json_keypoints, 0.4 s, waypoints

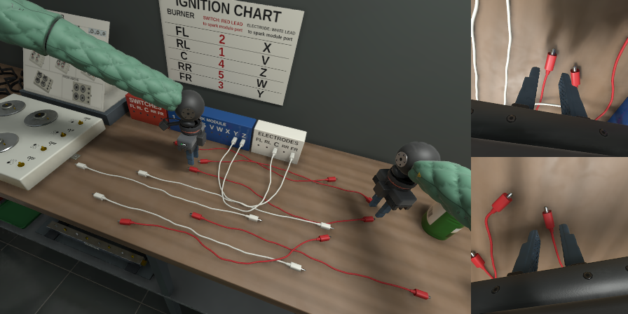R 775 -620 68, 0 0 -100, -93 -37 0, 28. L 784 -14 69, 0 0 -100, 100 1 0, 28. Base. Camera 231 -292 663, 71 16 -69, 29 -96 7
{"right": {"points": [775.5, -620.6, 188.4, 797.7, -611.3, 68.4, 753.1, -629.3, 68.4]}, "left": {"points": [784.1, -14.0, 188.9, 808.0, -13.9, 68.9, 759.9, -14.5, 68.9]}, "base": [0.0, 0.0, 0.000]}

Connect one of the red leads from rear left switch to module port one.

{"right": {"points": [776.1, -619.6, 133.1, 798.1, -610.4, 13.0, 753.6, -628.4, 13.1]}, "left": {"points": [783.9, -14.0, 132.8, 808.0, -13.8, 12.8, 759.9, -14.3, 12.8]}}
